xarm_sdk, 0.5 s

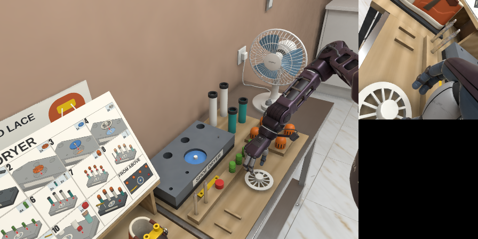R 340 -226 80, 1 1 -100, 63 78 1, 42, tips 13 12 104, 20 66 106, 5 67 105, -8 34 55, -18 33 50. Base. Camera 322 514 794, 30 -77 -57, -95 -31 -8
arm.set_servo_cartesian([340.2, -225.9, 80.1, 179.5, 0.2, 141.2])
arm.set_gripper_position(444)
arm.move_thumb(12.5, 12.0, 104.1)
arm.move_index(19.8, 66.5, 105.6)
arm.move_middle(5.3, 66.9, 105.0)
arm.move_ring(-8.0, 33.5, 55.2)
arm.move_little(-17.6, 33.1, 50.4)
base.move(0.0, 0.0, 0.0)

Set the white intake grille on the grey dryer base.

arm.set_servo_cartesian([325.1, -225.1, 61.7, 179.9, -0.2, 144.9])
arm.set_gripper_position(445)
arm.move_thumb(12.6, 11.9, 104.1)
arm.move_index(19.7, 66.5, 105.5)
arm.move_middle(5.3, 67.0, 105.0)
arm.move_little(-17.4, 33.1, 50.5)
base.move(-0.1, -0.1, 0.0)
